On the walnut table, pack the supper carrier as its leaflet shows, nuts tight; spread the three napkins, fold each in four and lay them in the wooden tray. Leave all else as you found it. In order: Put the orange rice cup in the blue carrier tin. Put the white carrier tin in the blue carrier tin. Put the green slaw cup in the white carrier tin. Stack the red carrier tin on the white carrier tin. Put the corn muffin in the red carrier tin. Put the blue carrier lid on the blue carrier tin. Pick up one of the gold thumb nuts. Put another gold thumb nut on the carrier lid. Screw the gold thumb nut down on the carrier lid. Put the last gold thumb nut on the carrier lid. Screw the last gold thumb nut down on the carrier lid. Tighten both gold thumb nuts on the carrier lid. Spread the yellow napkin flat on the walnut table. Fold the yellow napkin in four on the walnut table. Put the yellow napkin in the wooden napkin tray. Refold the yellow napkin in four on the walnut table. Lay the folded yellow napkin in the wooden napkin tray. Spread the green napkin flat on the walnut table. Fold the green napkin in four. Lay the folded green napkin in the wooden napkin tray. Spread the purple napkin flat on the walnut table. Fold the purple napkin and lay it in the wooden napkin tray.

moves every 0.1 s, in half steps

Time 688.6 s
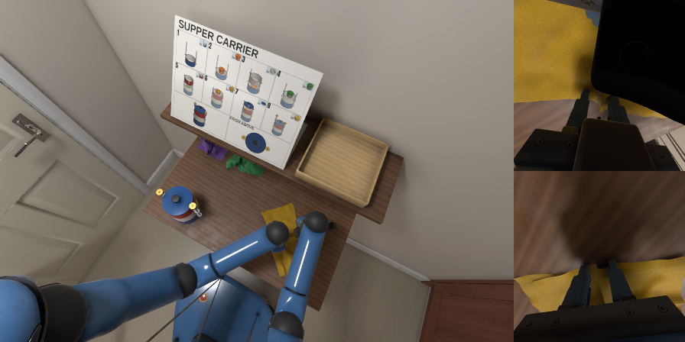C567 R551758290497600499528500404031e526703215 L524758282504600501529500404033e450703246

hold
L498508499
R501508498
R501508498500500500495 L498510499500500500495
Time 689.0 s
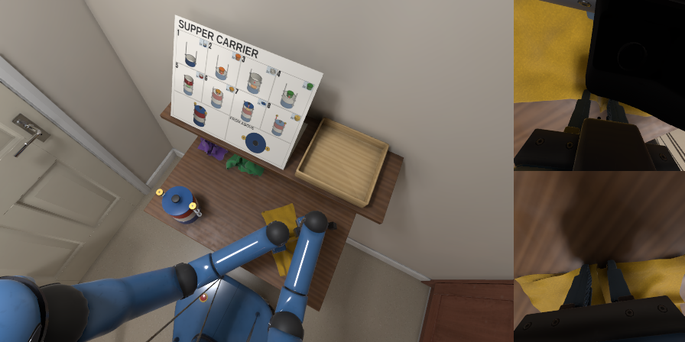C567 R551758290497600499528500404023e526703215 L524758282504600501529500404025e450703246

hold
R501508498497500501497 L498508499499500502496
hold
L500510500
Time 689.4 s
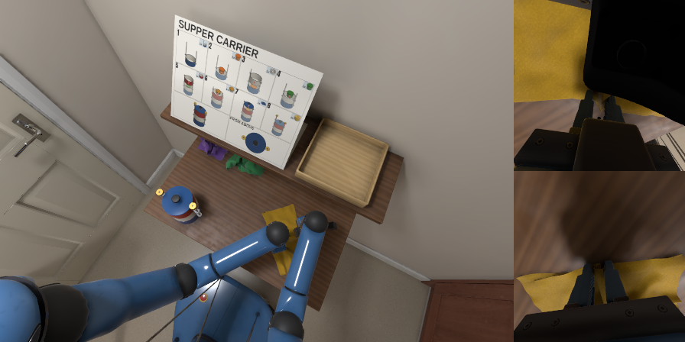C567 R551758290497600499528500404020e526703215 L524758282504600501529500404021e450703246

R501508498500500500500
R501508498500500500495 L500508500498500499495
hold
R500508500498500499497 L500510500499500502497
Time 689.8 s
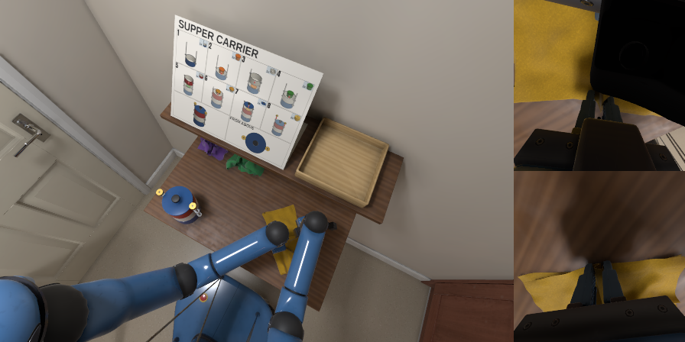C567 R551758290497600499528500404013e526703215 L524758282504600501529500404015e450703246

hold
R501508498499500502500
L498508499
R501506498500500500496 L498508499498500499495
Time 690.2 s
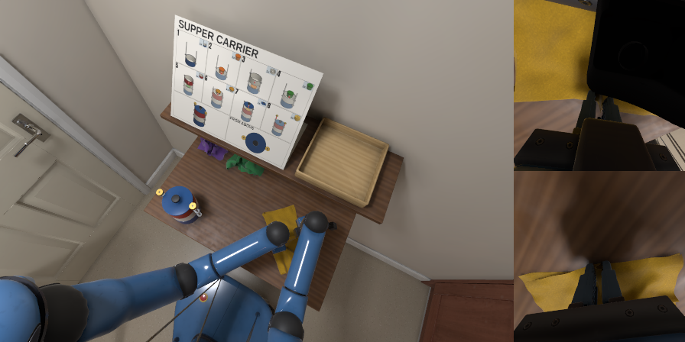C567 R551758290497600499528500404011e526703215 L524758282504600501529500404013e450703246

R501506498498500499500
R500508500498500499497 L501510498499500502496
hold
R501508498499500502497 L498508499498502499496
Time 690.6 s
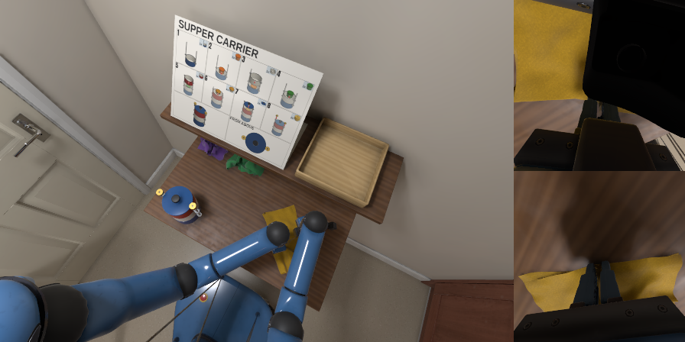C567 R551758290497600499528500404010e526703215 L524758282504600502529500404012e450703246

hold
R500508500500500500497 L500510500497500501504
hold
hold
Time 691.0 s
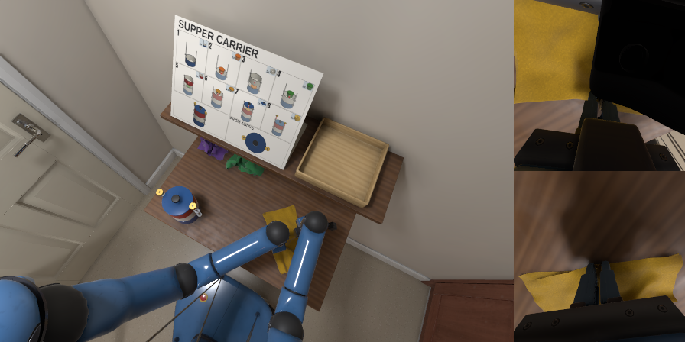C567 R551758290497600499528500404010e526703215 L524758282504600501528500404011e450703246

L500510500500500500500
hold
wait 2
R500504500 L499506497
R500500500 L499502497
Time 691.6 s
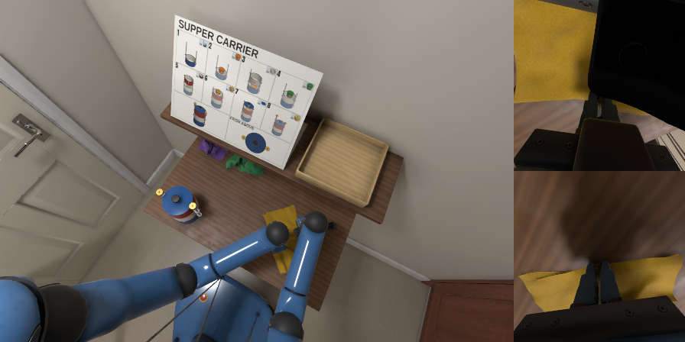C567 R551758290497600499528500404010e526703215 L524758282504600501528500404011e450703246

R500494500 L500492500
R498486499500500500497 L500484500
R498478499500500500497 L499478497500500500504
R501474498 L499476497500500500504
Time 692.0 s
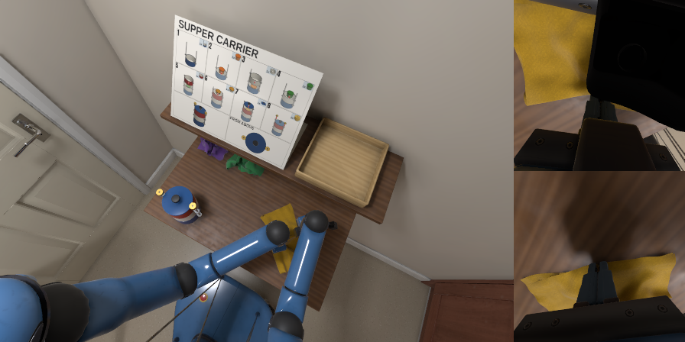C567 R551755290497600499528500404005e526703215 L524755281504600501528500404006e450703246

R500474500 L500474500
R500476500 L500474500
R500478500 L500476500
R500480500 L500482500500500500504
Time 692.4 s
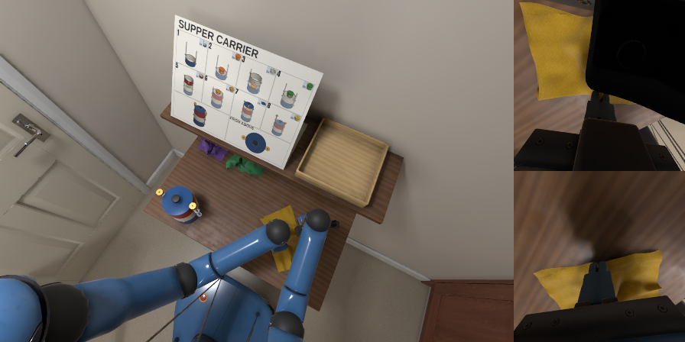C567 R551749290497600499528500404003e526703216 L524749281504600501528500404004e450703246

R500486500 L500486500
R500492500 L500492500
L500496500
hold
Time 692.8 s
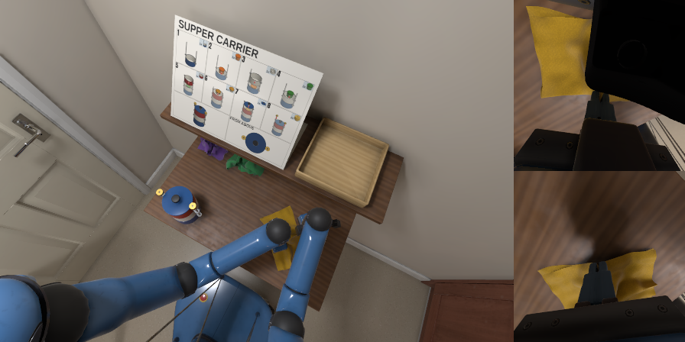C567 R551747290497600499528500404003e526703216 L524747281504600501528500404003e451703246

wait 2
L500500500
R498498499 L500498500
R499494497502502501500 L500496500502502501500
R502490496504506502500 L499490502504506502500
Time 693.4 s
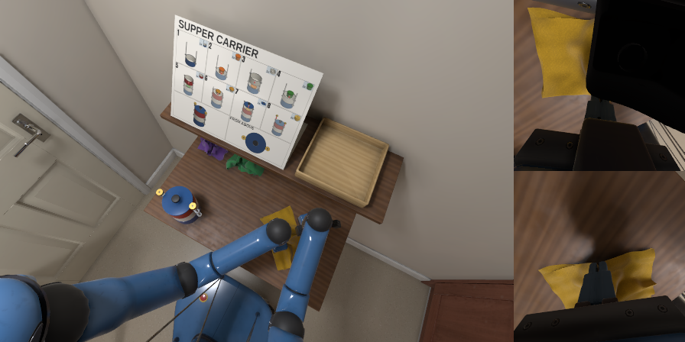C567 R551746289496600500527501404003e526703216 L524747282503600502527501404003e451703246

R503484495505508503500 L499484502505508503500
R503478493510510502500 L501478503510510502500
R504474491513514501500 L501474503513514501500
R503472488513516501500 L501472503513516501500
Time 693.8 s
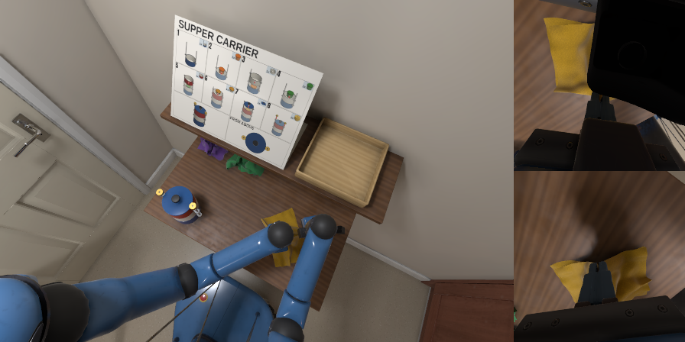C567 R552741288495600508518509402003e526704212 L524741282503600509518508402003e452703246

R503472488512514503500 L500472504514514504500
R502474490512514503500 L500472504514514502500
R504472491513514501500 L501472503513514501500
R504472491513516500500 L500474504513514501500
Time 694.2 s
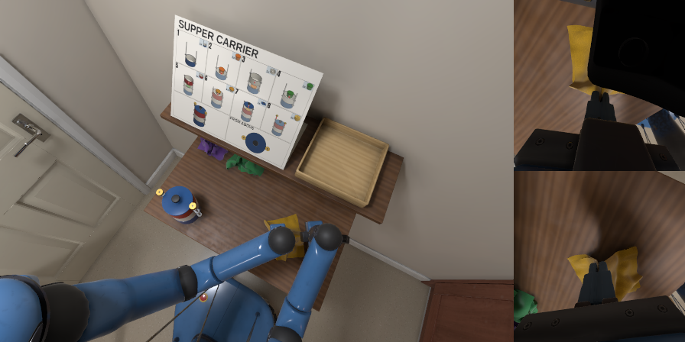C567 R552735285495598518507519402003e525706207 L524735283502598518507518402003e452703244

R502472490513516501500 L502472505513516501500
R502472490511514501500 L503472504513516500500
R502474490512514499500 L503472504513514500500
R502472490513514500500 L500472504513514500500
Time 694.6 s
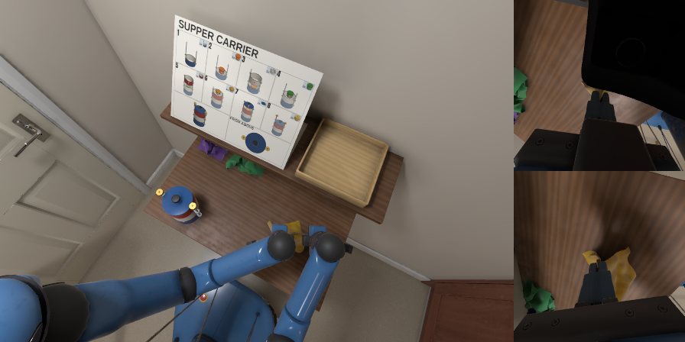C567 R553729283498596528496528404003e524707202 L524729284505596528496528404003e452703243

R502472490513514500500 L502472505512514499500
R502472490512516499500 L503472504512514499500
R501472489512516499500 L503472504513514500500
R501474489512514497500 L502474505513514500500
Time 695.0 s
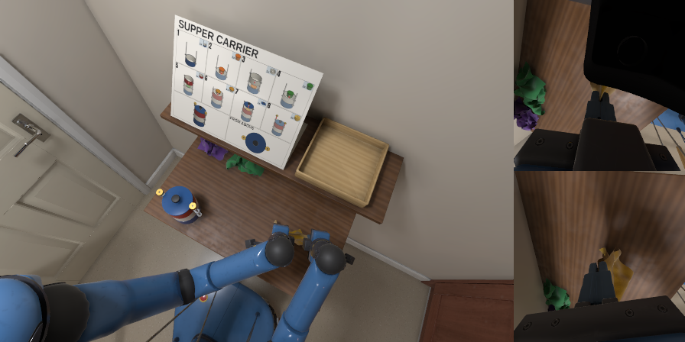C567 R553723281502593537485537408003e522708198 L525723285509593536486537408003e452703242

R502478492510512498500 L503478504512512499500
R501484494507508499500 L502484501508510497500
R500490496505506498500 L501490503505506498500
R501494498 L499494502
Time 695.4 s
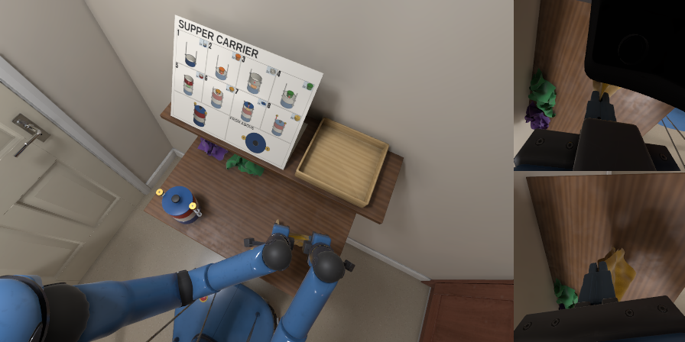C567 R554720280506591541480542411003e521709195 L525720286513591540481542411003e451704241

hold
hold
L500500500
hold
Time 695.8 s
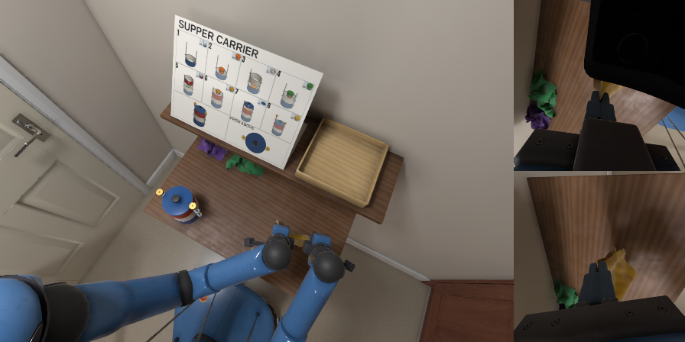C567 R554720280506591541480542411003e521709195 L525720286513591540481542411003e451704241

hold
hold
hold
R500498500 L500498500
R500490500e500492500 L500490500e500492500
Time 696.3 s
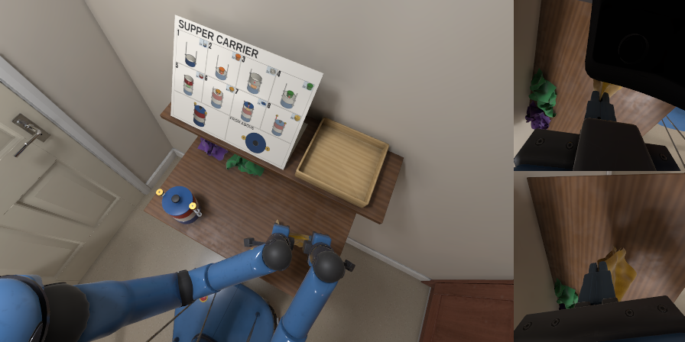C567 R554719280506591541481542411003e521709195 L525719286513591540481542411003e451704241

R498478499e499480497 L500478500e500480500
R498466499e499466497 L500466500e500466500
R500456500e500460500 L498456499e500458500
R500446500e502456505 L498446499e504456502
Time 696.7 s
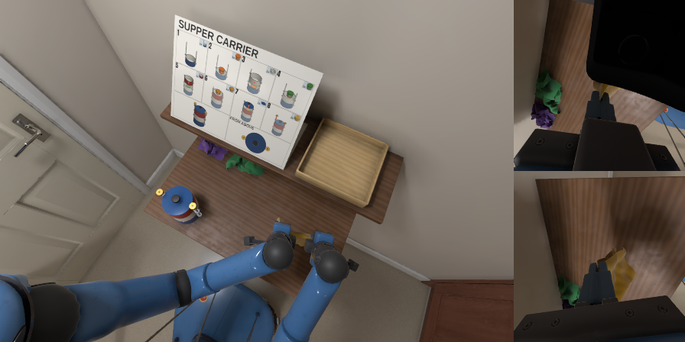C567 R554711280506591541481542411003e521702195 L525711286513591540481542411003e451697241

R500448500e503458504 L500448500e504458502
R500456500e500460500 L500456500e502458501
R500460500e501460498 L500460500e498460499
R500460500e501460498 L500460500e498460499
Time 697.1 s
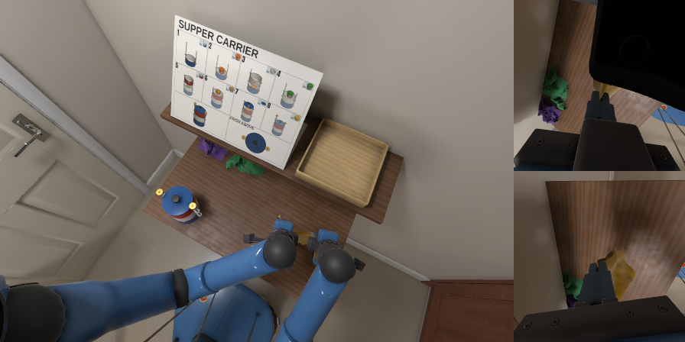C567 R554701280506591541481542411003e521693196 L525701286513591540481542411003e452688241

R500458500e500460500 L500460500e498460499
R500460500e501460498 L500460500e498460499
R500462500e499460497 L500462500e498460499
R500460500e499460497 L500460500e498460499
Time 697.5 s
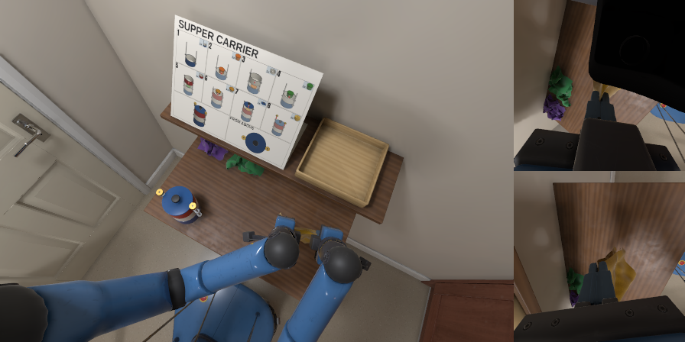C567 R554692280506591541481542411003e521684196 L525692286513591540481542411003e452679241

R500458500e500460500 L498458499e498460499
R500458500e500460500 L498458499e500460500
R500462500e499460497 L500462500e498460499
R500470500e497460492 L500470500e495460497
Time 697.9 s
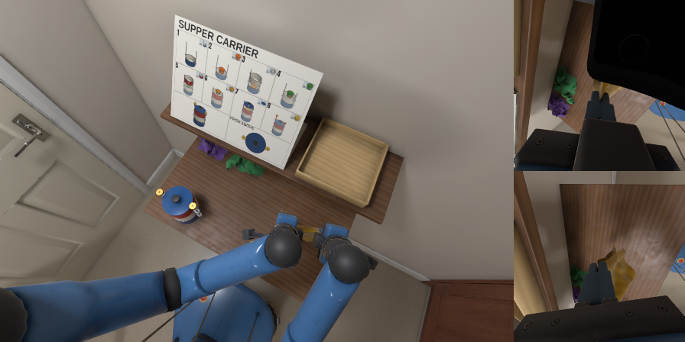C567 R554683280506591541481542411003e521675196 L525683286513591540481542411003e451670241

R498484499e497474492 L500484500e495474497
R498494499
hold
hold
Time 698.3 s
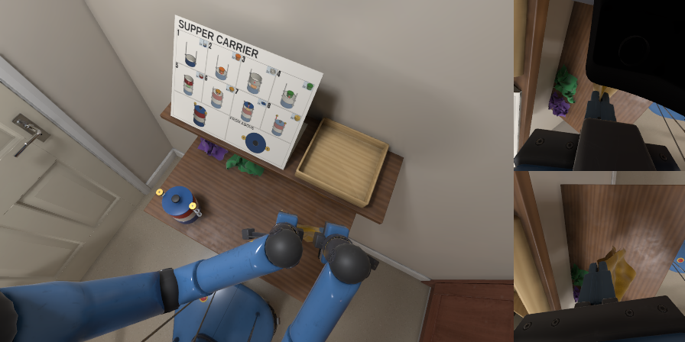C567 R553682280506591541481542411003e521672195 L525682286513591540481542411003e451666241

hold
hold
hold
hold
hold
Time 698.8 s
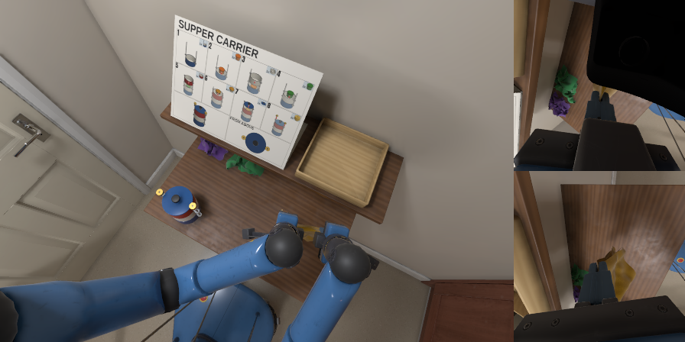C567 R554682280506591541481542411003e521672195 L525682286513591540481542411003e451666241

R502494501502502501500 L502492501503502499500
R504486502504502500500 L503486504503504499500
R505476503507504499500 L505476509505506498500
R506466505510508498500 L507466512510506498500
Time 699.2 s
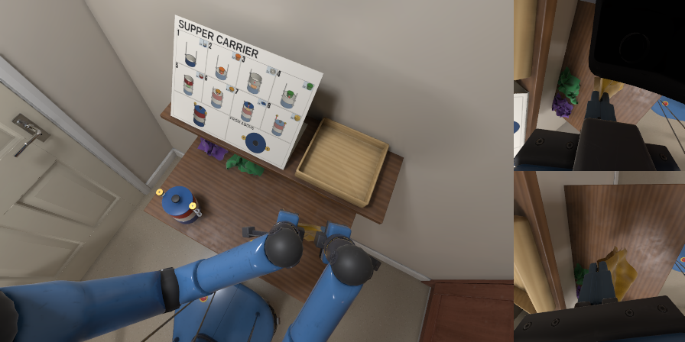C567 R554679280507590544479544413003e521672195 L526679287515590542479544413003e451666241

R508456506512510497500 L510456516512508497500
R509450509513510495500 L514450518515510496500
R511448510516510494500 L513448519515510496500
R511448510516510494500 L514448518515510496500
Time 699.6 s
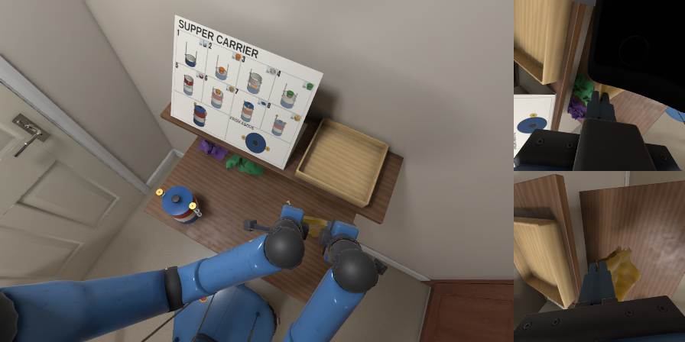C567 R556669282513584552474554420003e522671197 L529669291520584550474554420003e454665242

R511448510513512495500 L513448519516510494500
R509448509513512495500 L513448519516512494500
R509448509514510493500 L513448519514510493500
R511446510514508493500 L514446518514508493500
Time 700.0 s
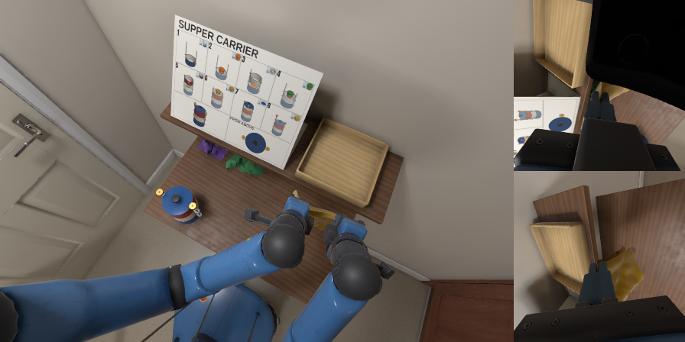C567 R558659284520579558470562427003e523671200 L531659294527578556471562427003e457663243

R510444511513508495500 L514444518513508495500
R512444512513506495500 L512444517511506494500
R511444514511504494500 L512444517511504494500
R511442514511504494500 L514442518511504494500
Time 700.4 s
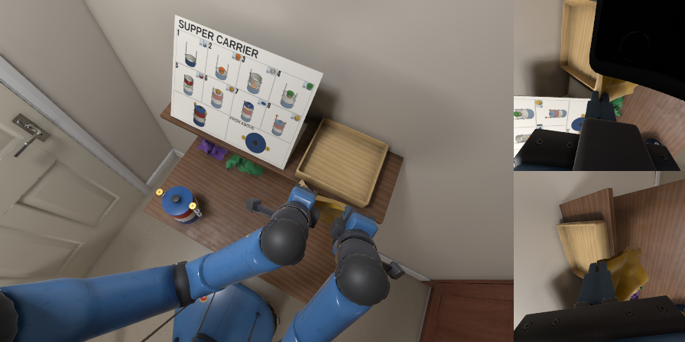C567 R561645287527571565470571436003e526669206 L535645299534570562470571436003e462661245

R511442514511504494500 L512442517511504494500
R511444514511504494500 L512444517511504494500
R512446517510504493500 L513446519511502494500
R513450519509502495500 L513450524511502496500
